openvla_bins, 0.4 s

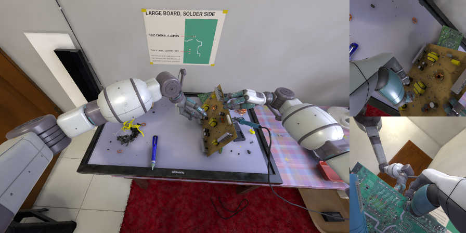R 260 -50 689, -80 31 51, -60 -44 -67, 0, tips 22 51 152, 32 69 154, 6 69 153. L 130 -6 696, 87 45 20, 37 -32 -87, 12, tips 21 -35 153, 23 -81 155, 8 -54 93. Base. Head 0 52. Camera 1315, 0 -62 -78

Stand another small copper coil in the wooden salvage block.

128 128 128 128 128 128 0 128 128 128 128 129 129 128 130 129 142 137 104 106 102 85 25 128 128 128 128 128 128 128 128 128 128 128 128 128 128
